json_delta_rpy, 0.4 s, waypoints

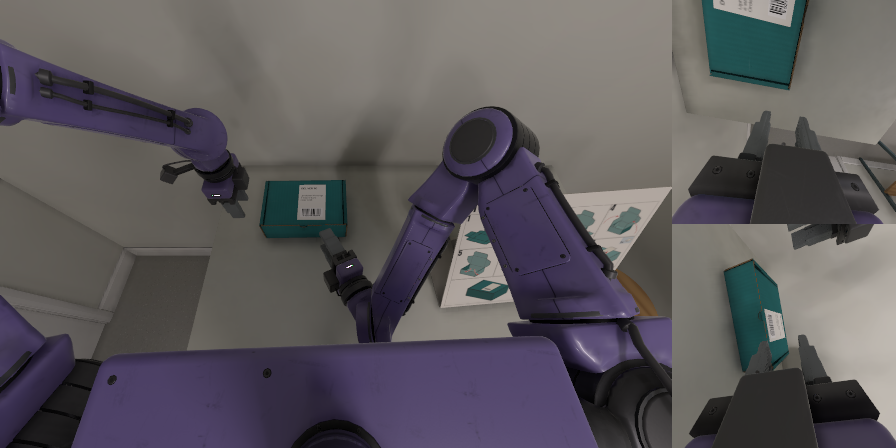R 367 9 134, 89 41 -19, 21 0 98, 40. L 453 212 170, 0 -1 -100, -100 2 0, 38. Base. Head -2 61. Camera 115 -1 678, 48 -2 -88, -4 -100 0

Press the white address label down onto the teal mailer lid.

{"right": {"position": {"x": 0.3, "y": -0.7, "z": -0.2}}, "left": {"position": {"x": -2.0, "y": 8.8, "z": 2.8}, "rotation": {"roll": 0.3, "pitch": 0.0, "yaw": 0.0}, "grip": 0.43}, "head": {"pan": 0.1, "tilt": -0.1}}
